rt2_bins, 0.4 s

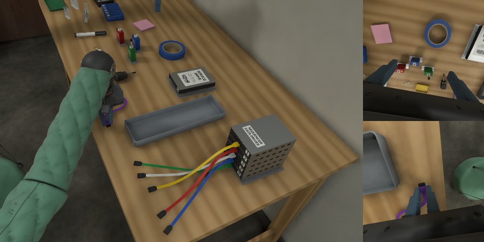R 644 -292 30, 0 0 -100, -99 -14 0, 13. L 913 89 216, 0 0 -100, 0 -100 0, 110. Camera 575 -961 737, 30 61 -73, 93 -36 8

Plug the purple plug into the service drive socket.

0 171 154 142 128 129 201 255 128 128 128 128 128 128 0
